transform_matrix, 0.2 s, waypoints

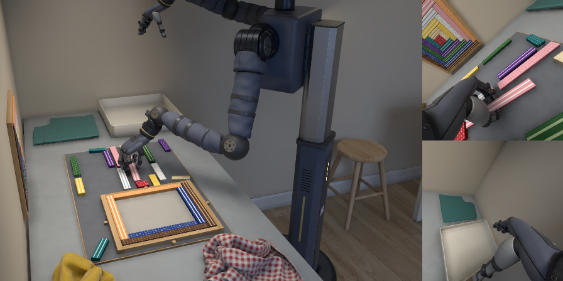R 622 4 430, 0 0 -100, 100 0 0, 96, tips 15 -12 123, 21 106 124, 4 106 125, -13 107 122, -28 104 102. L 450 403 25, 1 0 -100, -69 -73 -1, 21, tips 15 -28 124, 24 -64 126, 6 -64 125, -10 -40 66, -22 -39 59. Base. Camera -517 1609 804, 43 -81 -40, -88 -47 1
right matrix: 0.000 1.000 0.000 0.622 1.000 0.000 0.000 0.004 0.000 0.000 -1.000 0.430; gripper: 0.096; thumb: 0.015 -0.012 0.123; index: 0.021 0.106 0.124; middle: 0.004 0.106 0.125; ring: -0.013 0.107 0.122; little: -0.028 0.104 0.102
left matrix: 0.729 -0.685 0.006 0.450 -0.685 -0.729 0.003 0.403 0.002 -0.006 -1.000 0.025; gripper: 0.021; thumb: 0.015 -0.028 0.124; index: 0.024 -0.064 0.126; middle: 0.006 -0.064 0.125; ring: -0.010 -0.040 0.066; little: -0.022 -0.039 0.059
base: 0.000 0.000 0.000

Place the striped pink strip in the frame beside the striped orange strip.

left matrix: 0.728 -0.685 0.005 0.446 -0.685 -0.728 0.002 0.409 0.003 -0.005 -1.000 0.041; gripper: 0.006; thumb: 0.015 -0.030 0.124; index: 0.024 -0.063 0.125; middle: 0.006 -0.062 0.125; ring: -0.010 -0.040 0.064; little: -0.021 -0.039 0.057
base: 0.000 0.000 -0.001
